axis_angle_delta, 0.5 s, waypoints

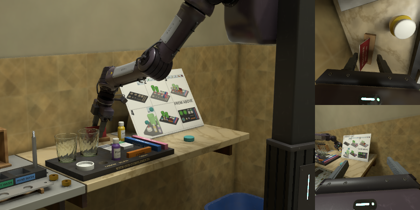R 358 -407 1039, 70 71 -7, 71 -70 -3, 110. L 564 432 849, 27 18 -95, -96 -3 -28, 54. Base. Camera -1122 1030 1290, 87 -45 -18, -46 -89 0

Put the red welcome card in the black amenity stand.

right position: 0.0 0.0 0.0
left position: 0.0 0.0 0.0; rotation: 0.64 0.77 0.00 0.1; gripper: 0.0
base: 0.0 0.0 0.0
